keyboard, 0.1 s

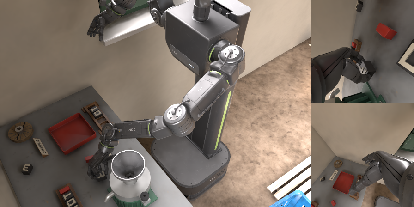R -245 712 1012, -36 75 -55, -60 26 76, 81, tips 13 -10 103, 18 89 104, 3 90 105, -11 90 102, -24 88 86. L -236 1136 625, 19 87 -45, 92 0 39, 35, tips 13 -14 104, 20 -62 105, 5 -62 105, -8 -33 50, -17 -33 45. Base. Camera 1170, 0 74 67, 100 0 0

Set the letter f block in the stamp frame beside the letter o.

L> r21 x14 ring 0 -1 -2 little 0 -1 -1
